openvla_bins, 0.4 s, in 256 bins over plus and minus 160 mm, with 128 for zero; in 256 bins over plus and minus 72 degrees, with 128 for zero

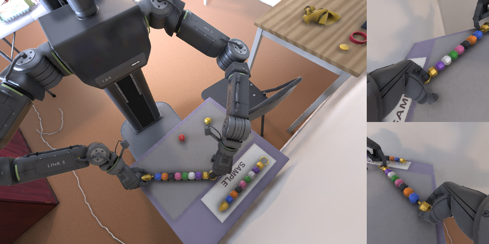R -135 206 688, 51 21 83, 40 80 -45, 12, tips 12 22 104, 13 56 105, 5 38 53, -8 36 47, -18 35 43. L 107 169 684, -14 36 92, 15 -91 38, 27, tips 13 -12 105, 13 -66 105, 5 -37 62, -9 -34 55, -18 -33 50. Base. Camera 711, -9 -45 -89

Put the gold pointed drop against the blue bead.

131 127 128 128 130 133 0 128 128 128 128 128 128 128 128 128 128 128 128 128 128 128 128 128 128 128 128 128 85 128 128 128 128 128 128 128 128 128 128 128 128 128 128 128 128 128 128
